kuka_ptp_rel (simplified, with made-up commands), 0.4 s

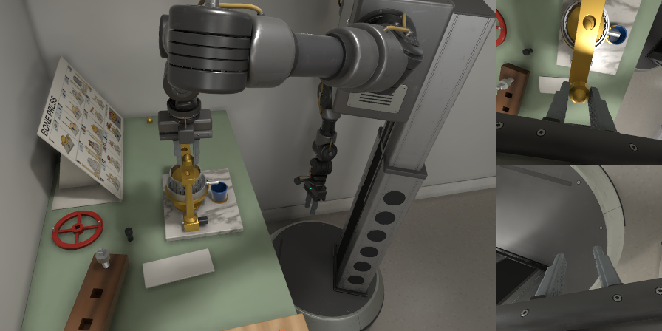R joints 5 7 -116 24 6 -4 -93, 83 -172 398, 3 23 -97, 47 -86 -19, 40. L joints 113 46 -121 123 -69 5 93, 444 322 1014, 1 -1 -100, -94 -35 0, 27. Torso joints 799. Base. Camera 219 936 1572, 10 -74 -66, -98 -18 6

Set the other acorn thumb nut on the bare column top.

R: PTP_REL {A1 0.08, A2 0.11, A3 -0.01, A4 0.42, A5 -0.04, A6 -0.36, A7 -0.02}
L: PTP_REL {A1 -0.71, A2 1.59, A3 -0.50, A4 -0.04, A5 0.21, A6 -1.14, A7 -0.22}
L: GRIP(1.0)
